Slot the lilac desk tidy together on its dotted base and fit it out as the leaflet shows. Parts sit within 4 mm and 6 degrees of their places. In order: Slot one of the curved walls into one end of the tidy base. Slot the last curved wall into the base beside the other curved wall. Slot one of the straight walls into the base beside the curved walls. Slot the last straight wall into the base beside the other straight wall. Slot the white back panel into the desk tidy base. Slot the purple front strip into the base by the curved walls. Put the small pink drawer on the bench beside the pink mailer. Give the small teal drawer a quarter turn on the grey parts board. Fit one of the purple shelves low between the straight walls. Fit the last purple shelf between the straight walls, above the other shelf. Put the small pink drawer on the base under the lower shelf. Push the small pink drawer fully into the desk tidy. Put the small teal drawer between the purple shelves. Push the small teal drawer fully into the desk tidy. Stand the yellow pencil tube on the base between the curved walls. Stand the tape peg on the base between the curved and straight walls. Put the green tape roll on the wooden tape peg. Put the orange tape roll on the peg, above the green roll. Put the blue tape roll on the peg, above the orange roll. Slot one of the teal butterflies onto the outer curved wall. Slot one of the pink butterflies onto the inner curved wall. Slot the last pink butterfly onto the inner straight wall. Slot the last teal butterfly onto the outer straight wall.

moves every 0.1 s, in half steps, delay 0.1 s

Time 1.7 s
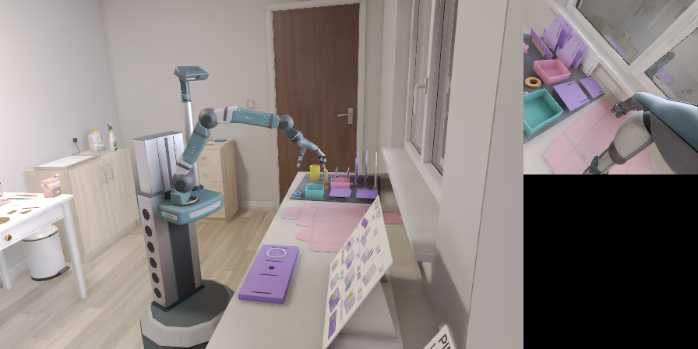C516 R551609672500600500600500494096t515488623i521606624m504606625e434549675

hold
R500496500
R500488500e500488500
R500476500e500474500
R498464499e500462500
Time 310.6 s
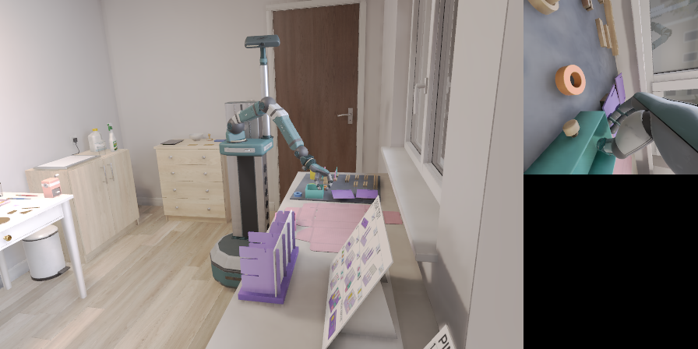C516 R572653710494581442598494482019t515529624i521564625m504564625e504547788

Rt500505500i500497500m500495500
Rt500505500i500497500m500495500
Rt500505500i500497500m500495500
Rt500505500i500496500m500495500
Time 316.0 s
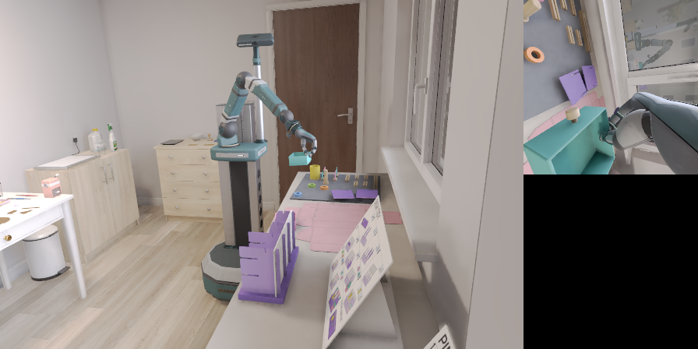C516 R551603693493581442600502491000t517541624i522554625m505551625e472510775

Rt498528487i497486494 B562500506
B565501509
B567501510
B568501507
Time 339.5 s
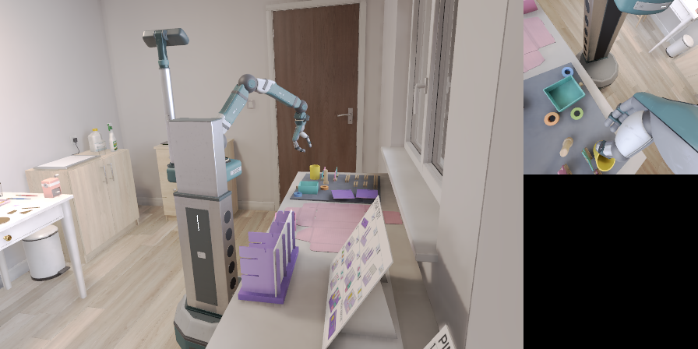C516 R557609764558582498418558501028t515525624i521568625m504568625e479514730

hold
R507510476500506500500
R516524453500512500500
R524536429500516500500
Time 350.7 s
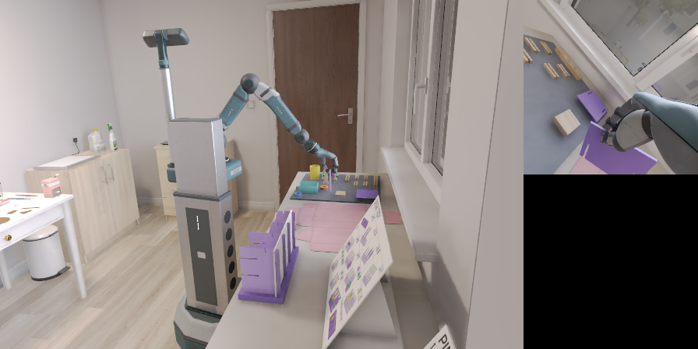C516 R578626690514599498598486487000t515540624i521554625m503552625e484513699

R493488493543548494500
R493488493545548492500
R493490493545548492500
R493490493545548492500
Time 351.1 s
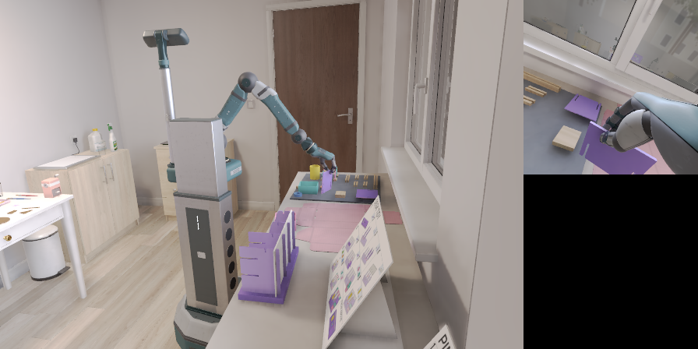C516 R577623690524594524585492448000t515540624i521554625m505553625e481511698

R492490494545548492500
R492492494545548492500
R492492494545546492500
R491492496545546492500
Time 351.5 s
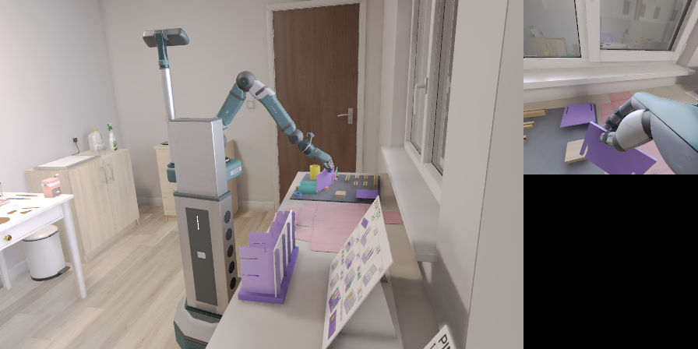C516 R576620689542580543561510422000t515540624i521554625m505553625e479510698

R490490497546546491500
R490492497547546492500
R491492499547546492500
R493492500547546492500
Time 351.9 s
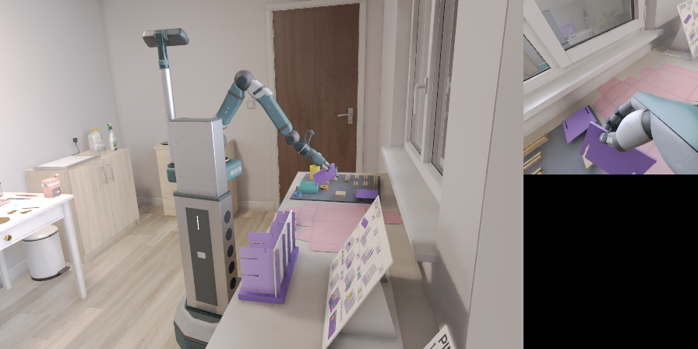C516 R575618689563560549533537413000t515540624i521554625m505553625e477508698

R493490500547546492500
R490492500546544494500
R492492501546544494500
R493490503547544492500
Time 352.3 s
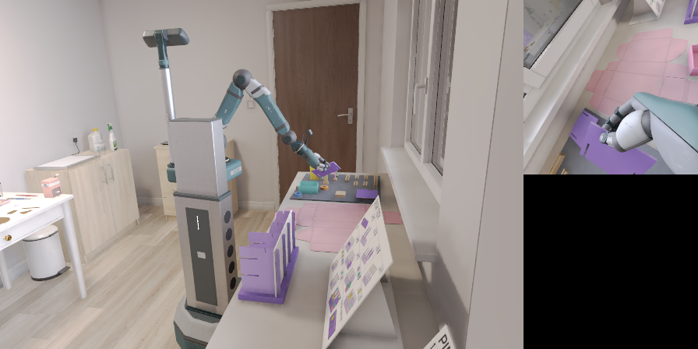C516 R574615689580541544511562422000t515540624i521554625m505553625e475507699

R492490504549544493500
R492490504549544493500
R494490505548544495500
R495490504545542495500
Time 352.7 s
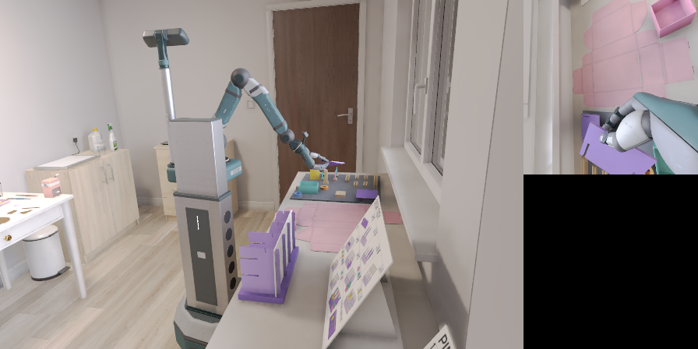C516 R572612689595521522491589454000t515540624i521554625m505553625e473506700

R495492504538534495500
R497494505530526496500
R499496504516514499500
Rt502518493i500490496
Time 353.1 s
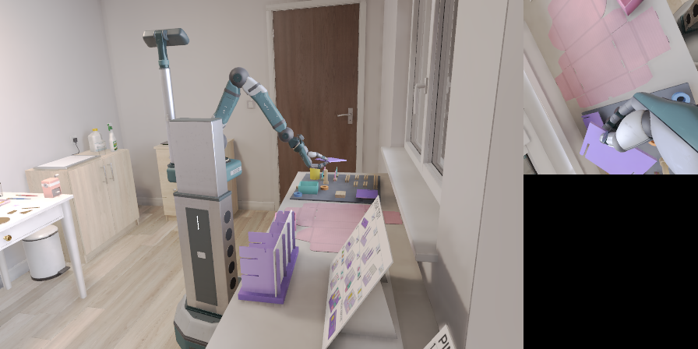C516 R572610689599514504487597481000t515540624i521554625m505553625e471505702

hold
hold
B498500499
B493500496
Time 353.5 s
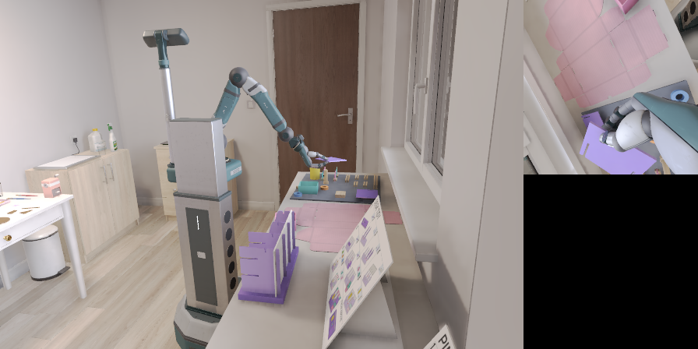C516 R572610689599514504487597482000t516540624i522554625m505553625e470505702

B485500491
B476500485
B468500481
B462501477
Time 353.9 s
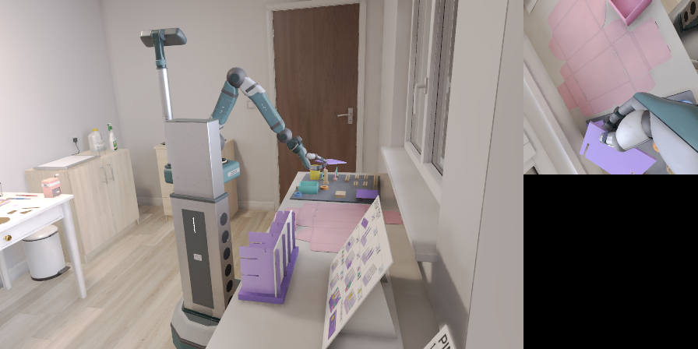C516 R568610677599514500486597483000t516540624i522554625m505553625e468505695

R500500497 B455501472
B449501469
B443502465
B439502460
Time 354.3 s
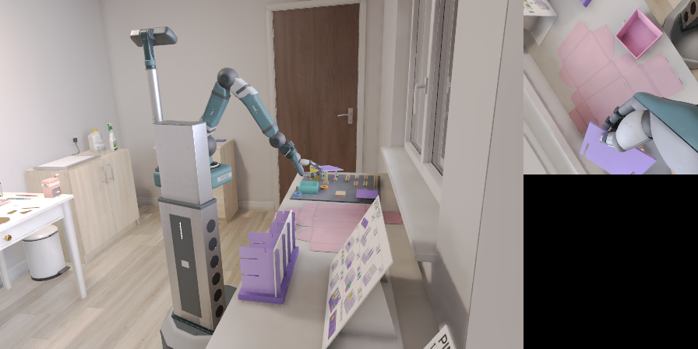C516 R557610646599514491484597484000t516540624i522554625m505553625e459505674

B435502459
R498498499 B433502458
B431503455
B431503454
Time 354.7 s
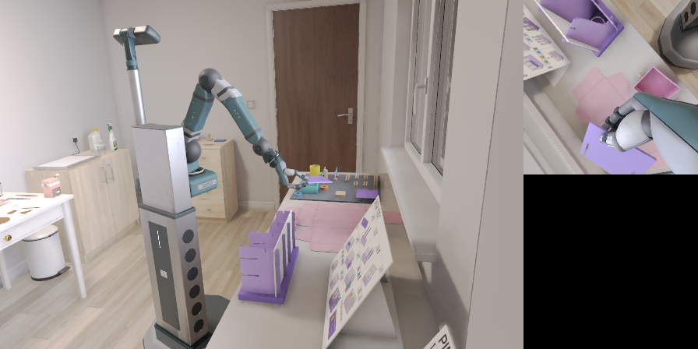C516 R539610609597514480483597486000t516540624i522554625m505553625e443505646

B430503456
B431503457
B434503458
B437503460
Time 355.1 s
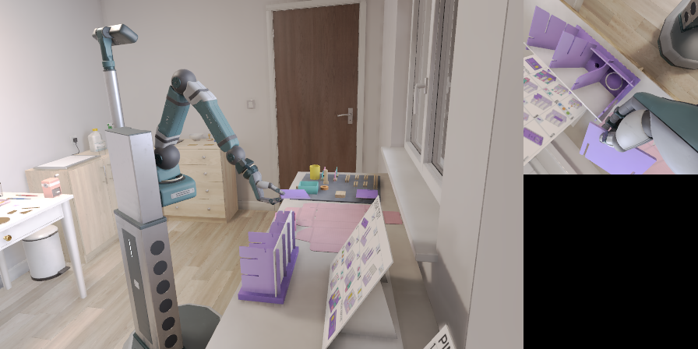C516 R508610563593514465481597489000t516540624i522554625m505553625e422505617

B441502464
B445502467
B451502468
B457502472
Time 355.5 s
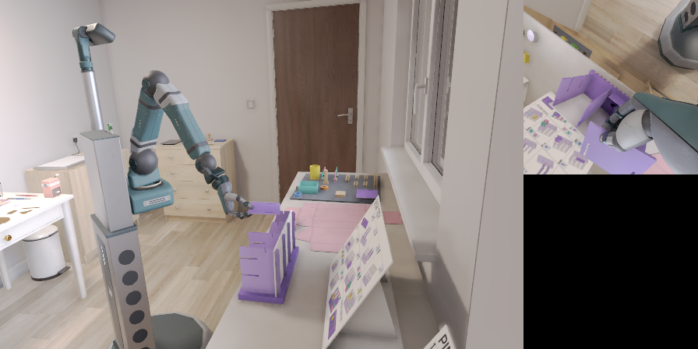C516 R480610532588514455480597491000t516540624i522554625m505553625e401505595

B464501479
R500500503 B471501484
B479501487
B487501492
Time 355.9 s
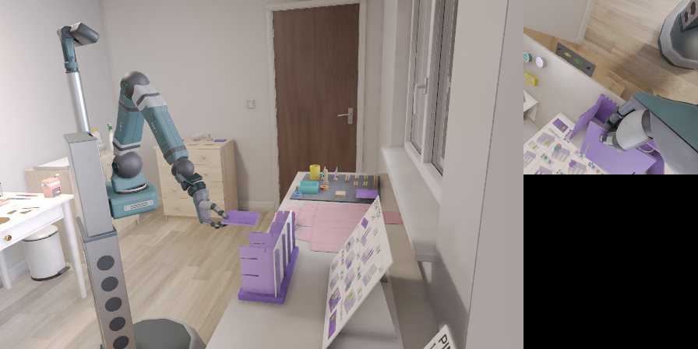C516 R463610516585514449479597492000t516540624i522554625m505553625e386505583

hold
hold
R502500501
hold
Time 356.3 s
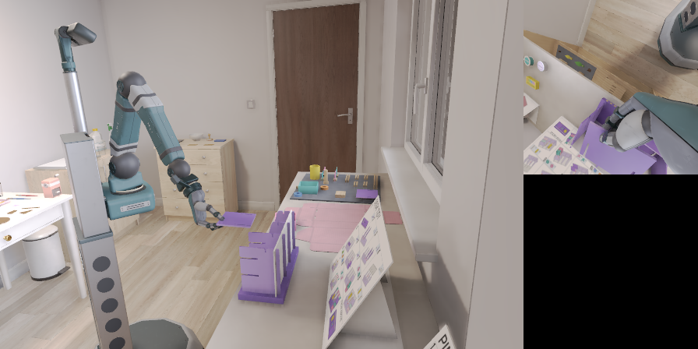C516 R461610515585514449479597492000t516540624i522554625m505553625e383505581

hold
hold
hold
hold
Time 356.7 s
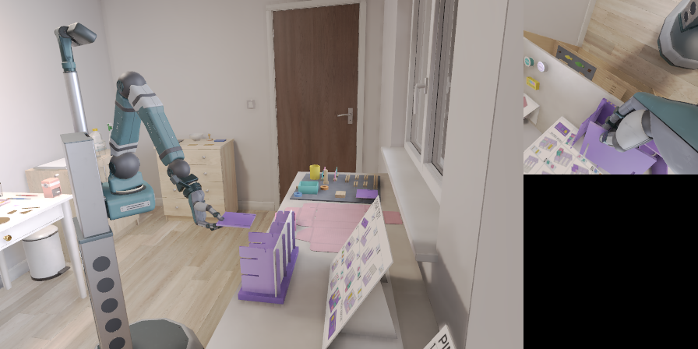C516 R461610514585514449479597492000t516540624i522554625m505553625e383505581

R481508489503504502500
R461518479505510506500t503518493i498490496
R451538473507512507500
R448558470509514509500
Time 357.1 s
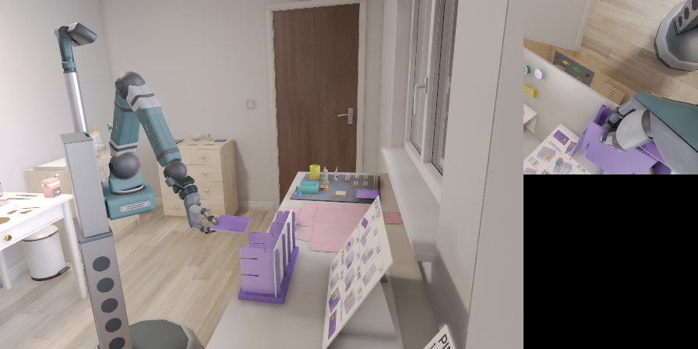C516 R455613511582518445476597496000t516540624i521554625m505552625e382505580

R460578477507510505500
R478588487503506502500
R490594493
R501588496
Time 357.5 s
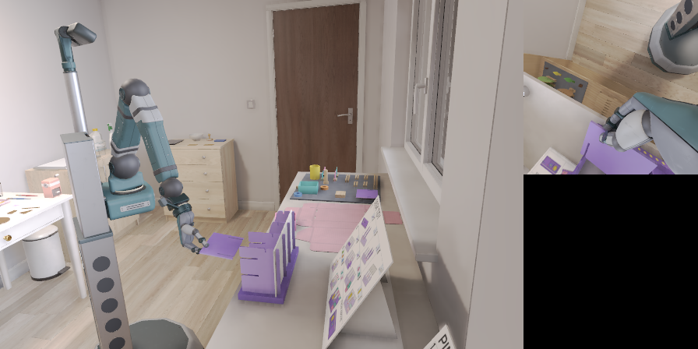C516 R448628507578523441473596501000t516540624i520554625m505552625e389511570

R519562494503500500500
R532532493
R522512496501500498500
hold
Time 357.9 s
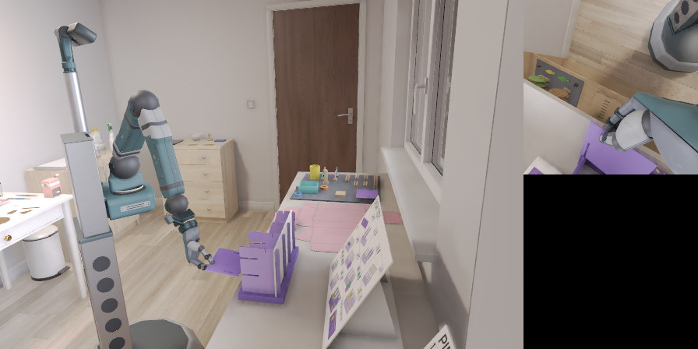C516 R452642506578523441473596503000t516540624i520554625m505552625e398521562

hold
R502498501
Rt501518493i500490496
hold
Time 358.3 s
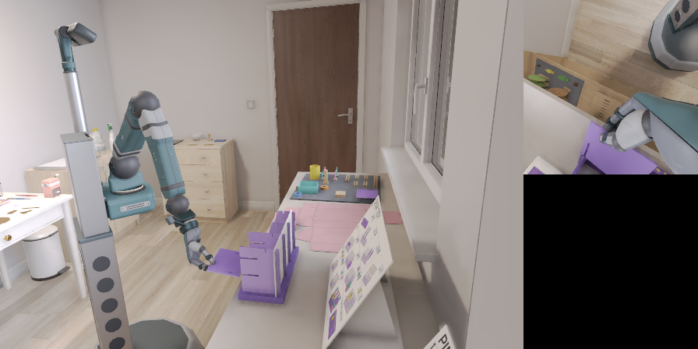C516 R453642506578523441474596503000t516540624i520554625m505552625e398521562

R500502500498500499500
R500504500495500494500
R500506500491500491500
R499508502491500491500
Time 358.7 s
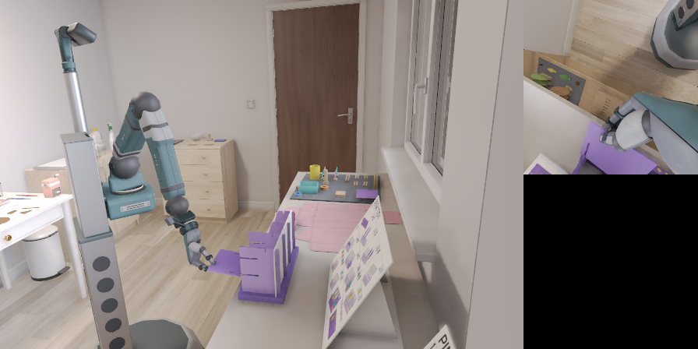C516 R453643506578519441476597500000t516540624i521554625m505552625e399522561

R499508502491500491500
R500508500491500489500
R500508500491500489500
R499508502491500491500
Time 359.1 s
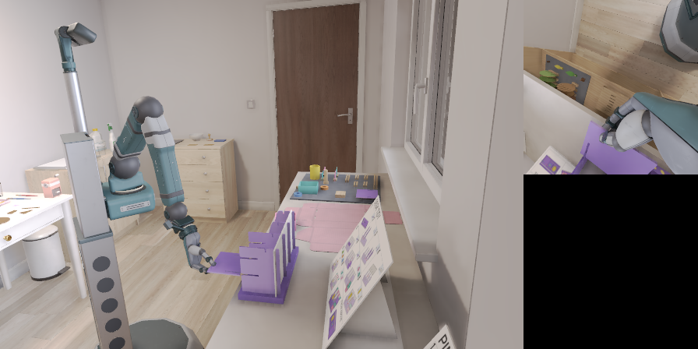C516 R453644506579509440483598493000t516540624i521554625m505552625e401526559

R499506502495500494500
hold
R500500500498500499500
hold
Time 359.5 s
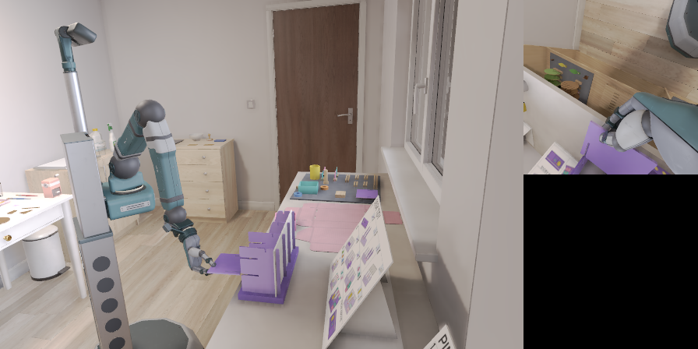C516 R453645506579504439487599490000t516540624i521554625m505552625e403529557

hold
R506498499503500500500
R511498498
R514500498502502497500
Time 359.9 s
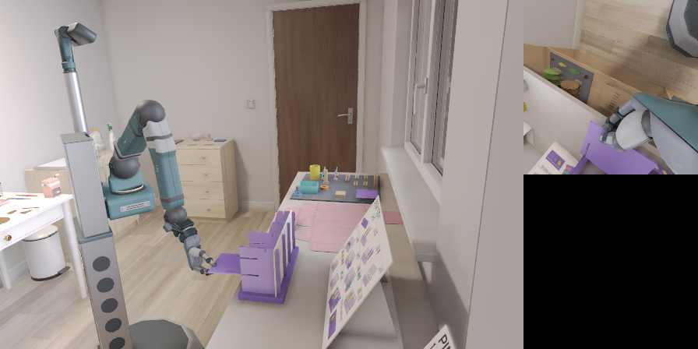C516 R454645506579504439487599491000t516540624i521554625m505552625e403529557

R511504498
R507502500500500497500
R503500500
hold
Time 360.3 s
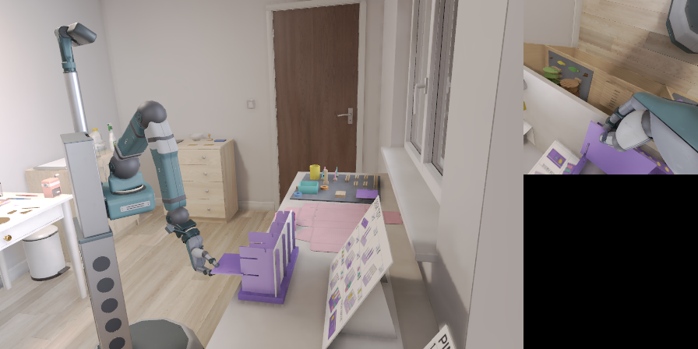C516 R456645505579503439489599491000t516540624i521554625m505552625e404529557

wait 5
R498500499
hold
hold
hold
R507500500
R516500499
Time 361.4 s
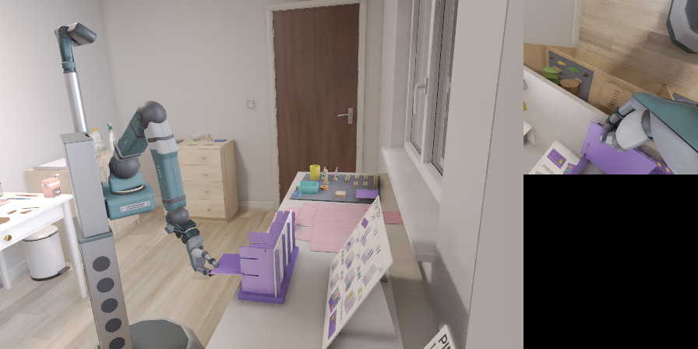C516 R456645505579503439489599491000t516540624i521554625m505552625e404530557

R520500497502498501500
R521500495
R521502495500500497500
R523504495500500497500
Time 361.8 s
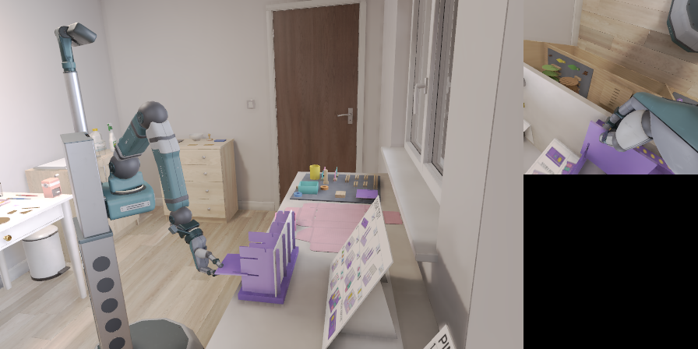C516 R459645504580504440489599492000t516540624i521554625m505552625e405530558

R526502494500498497500
R523502495
R514502498
hold
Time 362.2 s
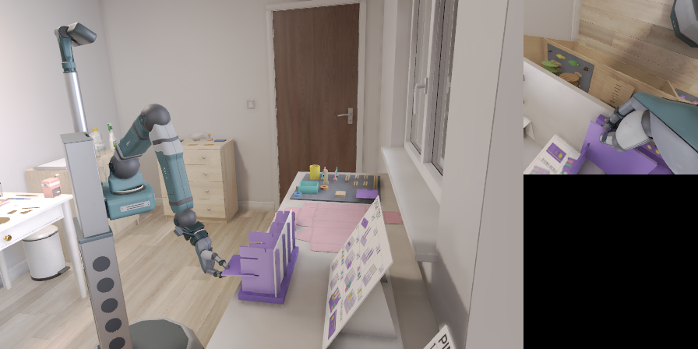C516 R465646503580502440491599491000t516540624i521554625m505552625e407532557

hold
hold
R503498500
R508498499498500499500
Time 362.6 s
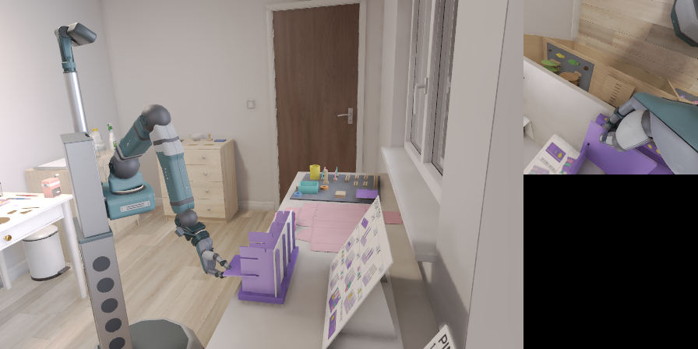C516 R465646503580502441491599492000t516540624i521554625m505552625e408533557

R511498498
R511500498498498499500t500518493
R510500500
R511500498
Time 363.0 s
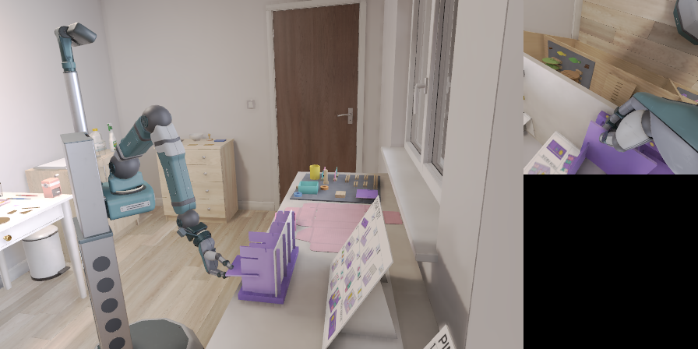C516 R467646502581501441492599490000t516540624i521554625m505552625e408533557

R510498497
R506500499
hold
R502500501
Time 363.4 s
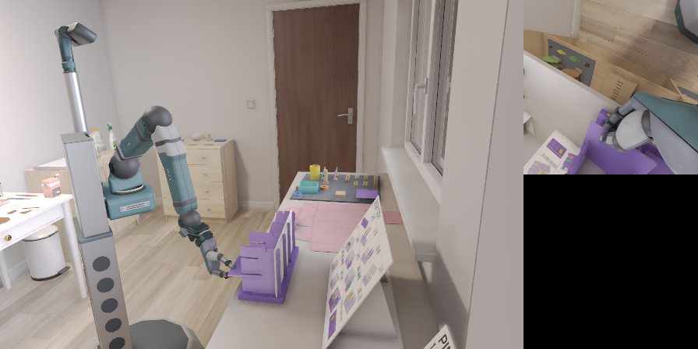C516 R469646502581500441493599490000t516540624i521554625m505552625e409534557

hold
Rt500516495i499492497m499494497
R500498500502500501500t499512496i499494498m499495497
R502498501t499510497i500495499m500496498
R502496501502500504500t499508498i500496499
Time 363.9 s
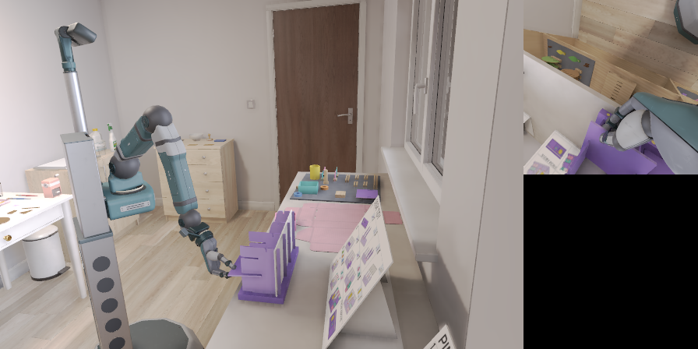C516 R469646502581501441492599491000t515540625i521555625m504552625e409534558

Rt499506498i500497499
R503498500502500504500m500496498
R504498501504500505500t499505498i500498499
R504496501m500497498
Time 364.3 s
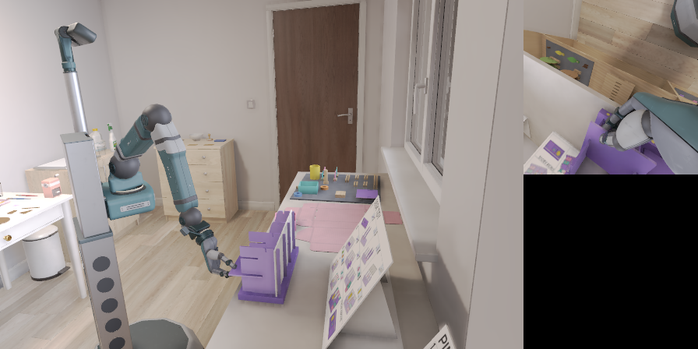C516 R469645502581505442489599493000t515539625i521555625m504553626e408532558

R506496502502498504500
R511498498t499505499i500499500
R514500498m500497499
R510500500t499504499
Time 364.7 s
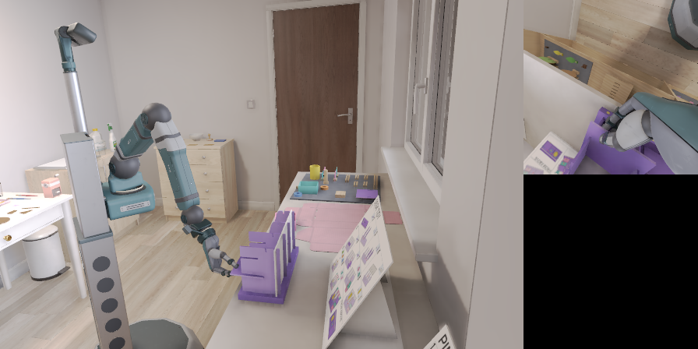C516 R471645502582507443487599494001t515539625i521555626m504553625e408532559

R504500501i500498499
hold
hold
R510500497500500500500
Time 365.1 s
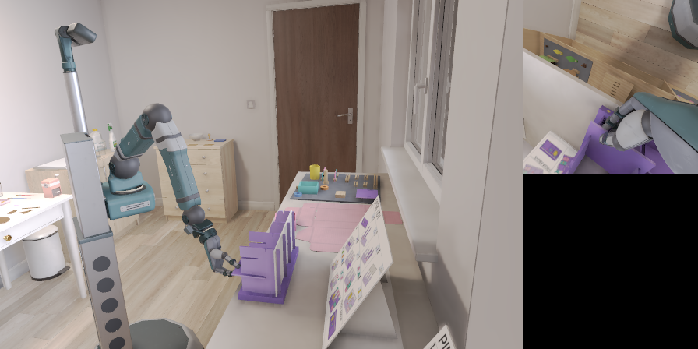C516 R472645502582507443487599494001t515538625i521555625m504553626e408532559

R518500496498498499500
R522500496
R522502496500498497500t500504499
R522500496
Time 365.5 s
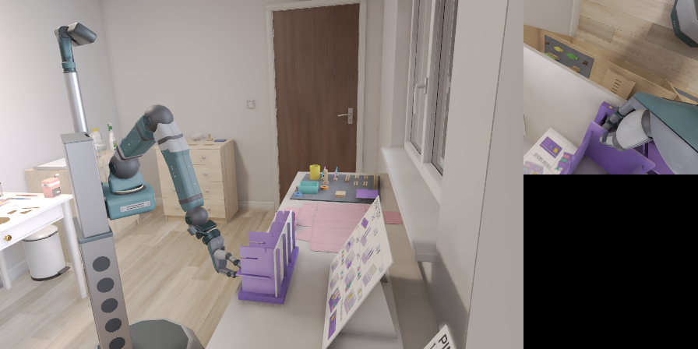C516 R476645501582506444488599494001t515538625i521555625m504553626e409533559

R520500497
R512500496498498499500
hold
R502500501
